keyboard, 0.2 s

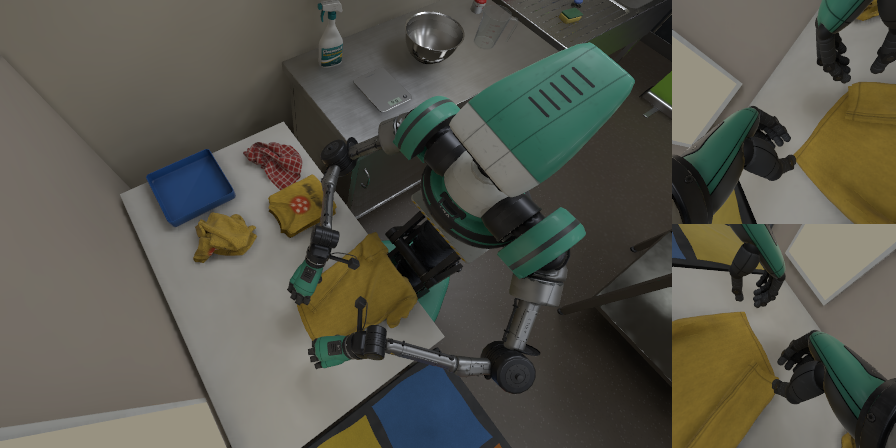R -30 997 242, -2 100 -4, -48 -4 -88, 23, tips 15 28 124, 21 66 125, 4 66 125, -12 66 121, -27 68 109. L 22 1008 89, -4 100 0, 99 4 9, 22, tips 15 -28 124, 21 -65 125, 4 -65 125, -12 -66 122, -27 -68 109. Base. Camera 1916, 5 90 43, 100 -5 0

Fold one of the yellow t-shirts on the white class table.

R> d1 f2 x1 L> f2
